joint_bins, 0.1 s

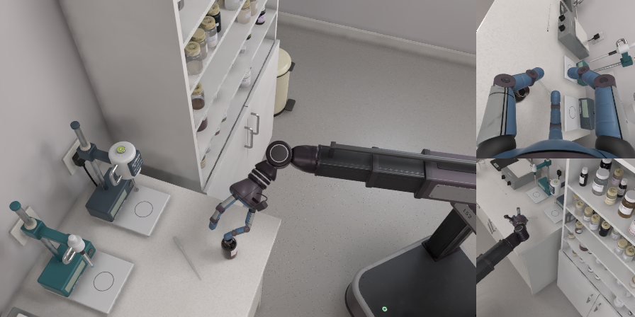R joints 34 105 112 62 -58 -6, 803 -291 1072, 86 33 -40, 47 -82 34, 45, tips 0 -30 147, 26 15 146, -27 15 146. Torso joints 690. Camera 966 213 2139, -23 -52 -82, -91 42 -1

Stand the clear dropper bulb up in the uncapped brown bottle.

127 130 130 124 127 144 68 128 122 130 136 133 131 121 132 130 128
